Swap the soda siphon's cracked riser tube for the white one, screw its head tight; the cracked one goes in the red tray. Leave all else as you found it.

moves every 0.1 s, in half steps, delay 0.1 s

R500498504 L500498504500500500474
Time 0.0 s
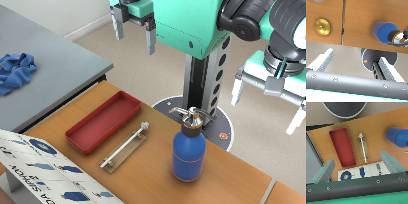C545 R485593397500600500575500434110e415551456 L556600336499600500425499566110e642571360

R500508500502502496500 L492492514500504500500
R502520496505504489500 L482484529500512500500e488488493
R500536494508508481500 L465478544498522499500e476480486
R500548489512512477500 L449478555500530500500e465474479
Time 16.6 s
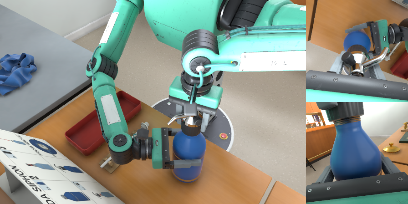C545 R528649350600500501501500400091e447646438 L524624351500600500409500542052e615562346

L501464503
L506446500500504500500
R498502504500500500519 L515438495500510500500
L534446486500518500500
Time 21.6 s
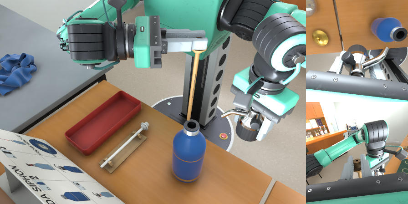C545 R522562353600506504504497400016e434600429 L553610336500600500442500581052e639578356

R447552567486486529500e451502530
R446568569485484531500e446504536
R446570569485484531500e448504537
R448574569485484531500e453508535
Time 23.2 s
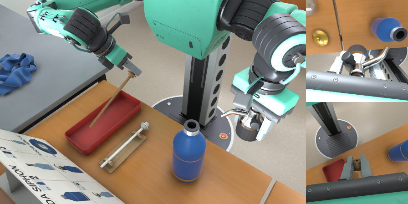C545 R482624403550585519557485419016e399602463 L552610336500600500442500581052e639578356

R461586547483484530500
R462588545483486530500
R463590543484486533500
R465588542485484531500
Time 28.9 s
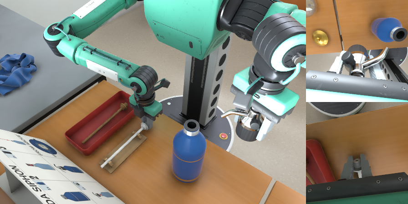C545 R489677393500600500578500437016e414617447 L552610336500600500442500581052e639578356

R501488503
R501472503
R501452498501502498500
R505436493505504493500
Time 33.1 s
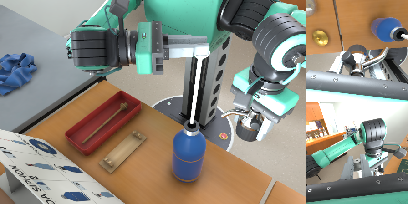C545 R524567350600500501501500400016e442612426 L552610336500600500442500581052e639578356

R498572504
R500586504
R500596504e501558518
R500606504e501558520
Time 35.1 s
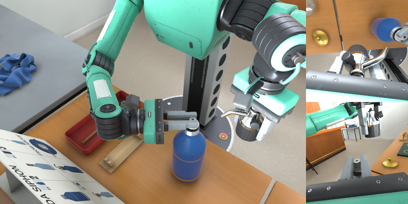C545 R525620350600500501501500400016e445641436 L552610336500600500442500581052e639578356

R500498504500500500540
R498498504500500500520
hold
hold
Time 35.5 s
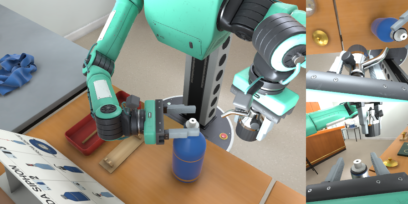C545 R525620350600500501501500400064e445641436 L552610336500600500442500581052e639578356

R501496503
hold
hold
hold
R503528503500500500540e504508506 L476498512500504500500
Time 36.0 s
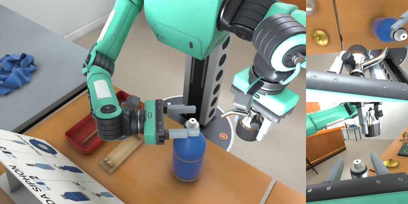C545 R525620350600500501501500400064e445641436 L552610336500600500442500581052e639578356

R507562503500500500540e513522510 L450498523500508500500
R509590504500500500540e521534513 L424500532500510500500
R511600505500500500521e528536511 L409500536499510502500
R512594503e529530510 L404502538499510502500
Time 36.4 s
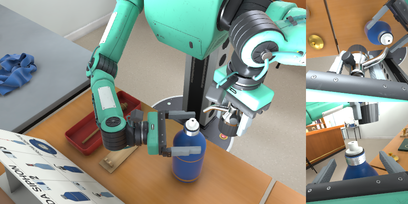C545 R527637350600500501501500400107e449648439 L538611341500600500447500585052e629569351

R510576502e526522506 L406500539499512502500
R507548503 L419500534500510500500
R503522503 L435500527500508500500e438466483
L463498517e464480492
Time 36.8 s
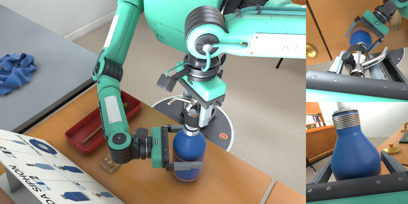C545 R528649350600500501501500400110e452651440 L521612348501600500453501588052e613559346

L488496508501502503500e490494498
hold
R501498503498500499460
R498498504498500499460
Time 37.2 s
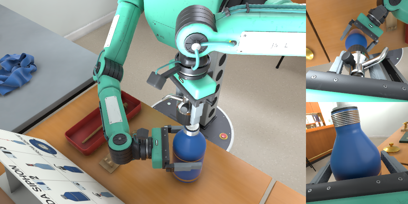C545 R528649350600500501501500400100e452651440 L520612349500600500454500589052e612558346

R498498504500500500460
R498496504500500500490
R498498504500500500490
R499500502500500500490
R499502502
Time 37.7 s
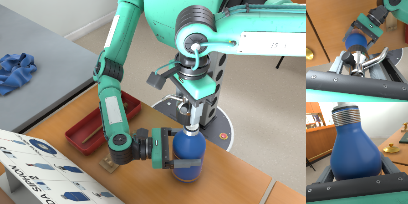C545 R528649350600500501501500400091e452651440 L520612349500600500454500589052e612558346

R498504504
hold
hold
L508510507
L517524511
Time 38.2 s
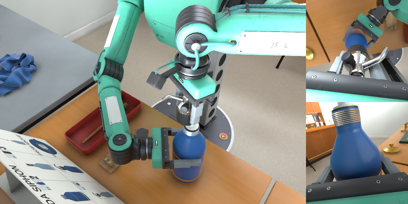C545 R528649350600500502502499400091e453651440 L520613349500600500454500589052e612559346

L517536511
L513542510
L507540505
L503532503
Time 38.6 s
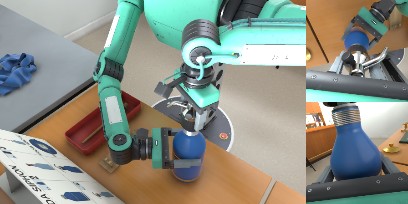C545 R528649350600500502502499400091e452651440 L523621351500600500454500589052e615563346

L501522503498498499500
L499514502498506499500
L499506502500546500500e498502499
L499504502500588500500
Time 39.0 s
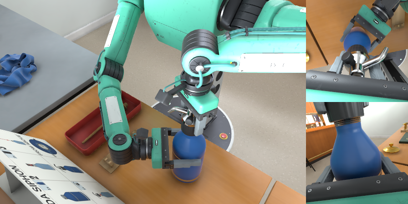C545 R528649350600500501501499400091e452651440 L524624351500600500465500594052e615564345

L499504502500608500500
L498504504501612498500e498510495
L498504504501614498500
L498504504501608498521e495506496
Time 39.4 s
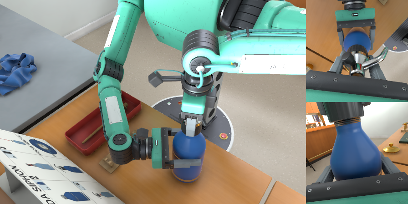C545 R528649350600500501501499400091e452652440 L523624351500600500543500591052e615566345

R501504503502500501500 L499504502501570498500
hold
L498504504500506500500
hold
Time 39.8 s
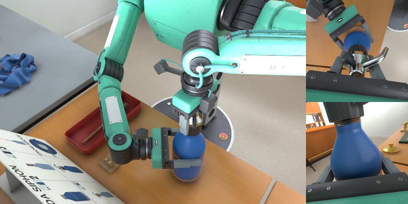C545 R528649350600500501501500400091e452651440 L523625350499600500568500574062e615567344

hold
L501494503
L501474503
L501450503
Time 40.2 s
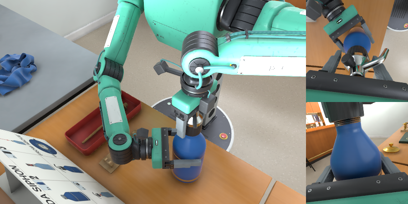C545 R528649350600500501501499400091e452651440 L523624350500600500568500573073e615567345

L498430504
L498420504
L498424504e494470508
L498440504501500498460
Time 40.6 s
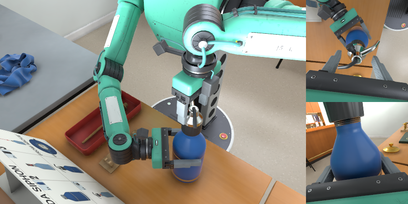C545 R528649350600500501501499400091e452652440 L523608351500600500568500573073e615562346

L489464511500500500460
L477486519500500500460
L470498526500500500460
L464500529500500500471
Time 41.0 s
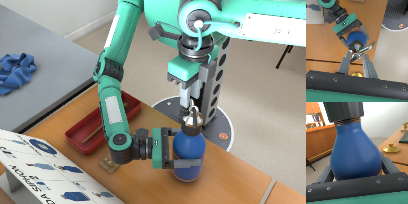C545 R528649350600500501501499400091e452652440 L519604354500600500568500573008e611558346

L467500528
L471498523e469482496
L484498513
L495498507
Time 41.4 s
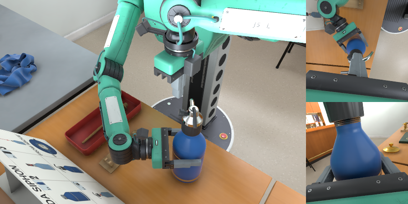C545 R528649350600500501501499400091e453651440 L514604358500600500568500573000e605554345

hold
hold
L504532506
L511562511
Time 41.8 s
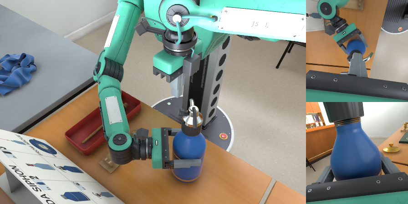C545 R528649350600500501501499400091e453651440 L514606358500600500568500573000e605556345

L519560517
L530538521e527518502
L556518516500496500500
L580504505500492500500
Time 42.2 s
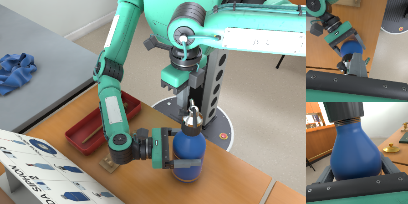C545 R528649350600500501501499400091e452651440 L521616361500600500567500574000e612561345

L583500476500492500500
L568498446501492498500
L536498424499490497500
L501500414499490497500e496500498
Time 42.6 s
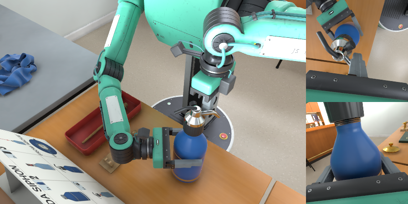C545 R529649350600500501501500400091e452651440 L534616351499600500563500578000e626570349

L462500424499492497500
L434498445498492499500
L416498478497490501500
L411498511497490501500
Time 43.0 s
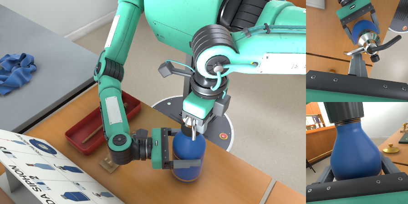C545 R528649350600499501501500400091e453652440 L523617340500600501557499582000e614565345

L426498548497492501500e428464486
L450498575499492502500e450468495
L487498590499490502500e482480501
L522498589499490502500e512494507
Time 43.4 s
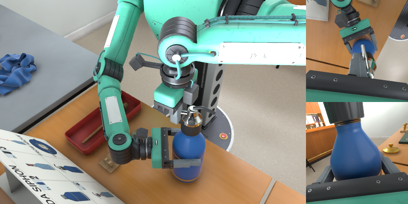C545 R528649350600500501501499400091e452652440 L513616353500600499552500586000e604559343

L556498568502492501500e549510513
L578498543502492501500
L587500503502490501500
L582500469501490498500
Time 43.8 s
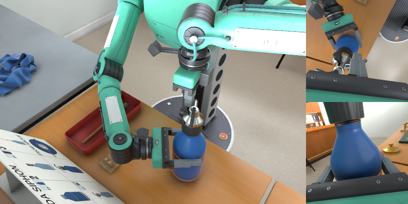C545 R529649350600500501501499400091e452651440 L527617361499600499546501589000e618564347

L558500437501492498500
L528500421501492498500
L489500417501490498500e485494494
L455498425499490497500
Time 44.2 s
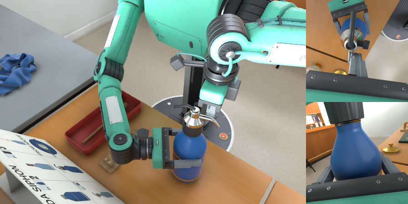C545 R528649350600499501501501400091e453652440 L533617346499600501540499591000e625569348

L427498451496492498500
L414498484497492501500
L417498524497492501500e420462480
L430498555497490501500e432464487
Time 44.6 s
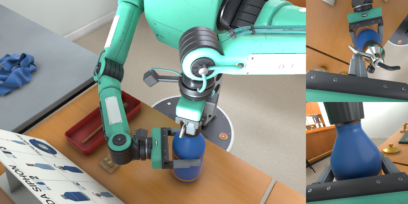C545 R528649350600499501501500400091e452652440 L518617341501600500535499594000e609562344

L458498580499490502500e458472496
L492500592499492502500
L533498583499492502500
L564498565502492501500
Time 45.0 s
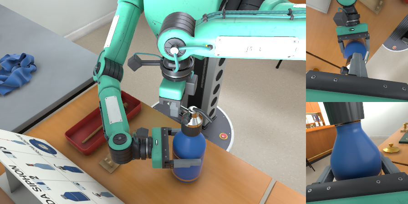C545 R528649350600500501501499400091e452652440 L515617358500600499528501596000e606558344

L585498530502490501500
L588500495500490500500e589542526
L575500459501492498500e576542525
L552500433501492498500e551538517
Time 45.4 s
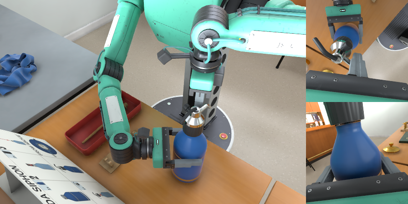C545 R529649350600501501501500400091e452651440 L532617358499600499522501598000e624566349

L515498417501490498500e513520501
L480498416501490498500e477494488
L445498434499492497500e443472476
L425500456498492499500e424464473
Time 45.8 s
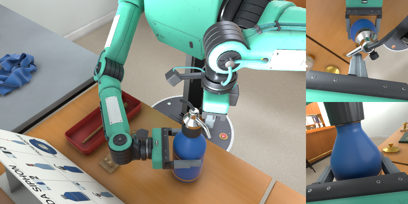C545 R528649350600499501501501400091e453652440 L529617341500600501516499599000e621566347

L429498484497490501500
L450498501497492501500
L476492505497496501500
L497480503
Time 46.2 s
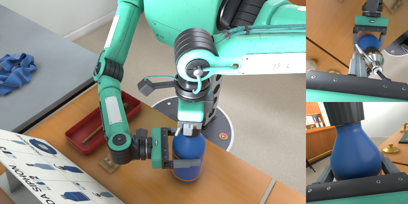C545 R528649350600500501501500400091e452652440 L519617339501600500511500599000e611562344

L509446499499498502500
L514420503499498502540
L512438529500500500540e508478512
L508476555501500498540
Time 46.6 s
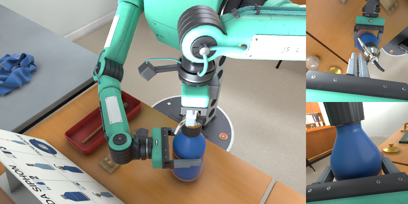C545 R528649350600500501501499400091e452652440 L521605341500600500510500600025e613558346

L510498560500500500540
L515504547500500500540
L513502527
hold
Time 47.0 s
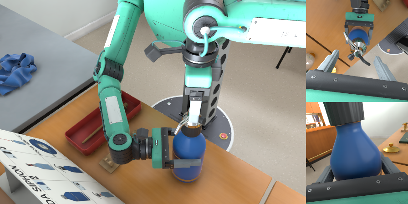C545 R528649350600500501501499400091e452652440 L523605350500600500510500600084e615559347

hold
hold
hold
L499534502500490500500
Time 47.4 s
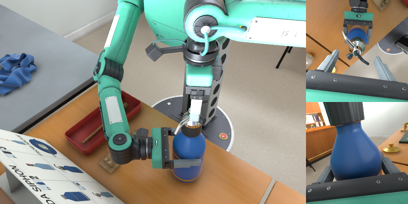C545 R528649350600500501501499400091e452652440 L523605351500600500510500600084e615559347

L499568502500482500500e500516494
L500586500500486500500
L499580502
L501556503
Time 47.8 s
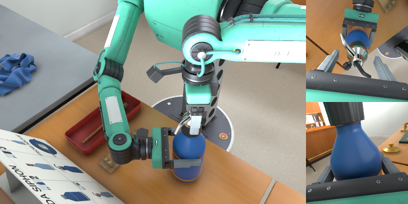C545 R528649350600500501501500400091e452652440 L523621350500600500501500600084e615563345

L499526502
hold
hold
L501498503500500500460
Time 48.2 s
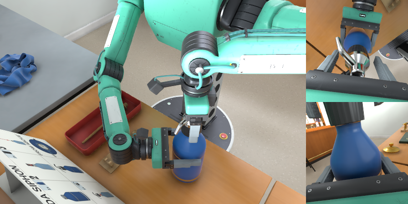C545 R528649350600500501501499400091e452652440 L523625350500600500501500600084e615565345

L501498503500500500460
L501498503500500500460
L499498502500500500460
L499500502498502499490
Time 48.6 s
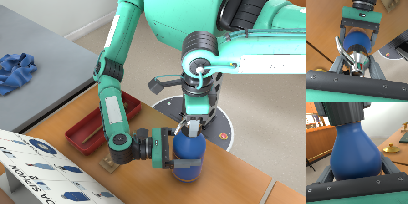C545 R528649350600500501501500400091e452651440 L523625351500600500501500600051e615565345

L499506502498514499490
L500510500500534500490
L500512500500564500500e497508497
L500512500500592500500e499508497
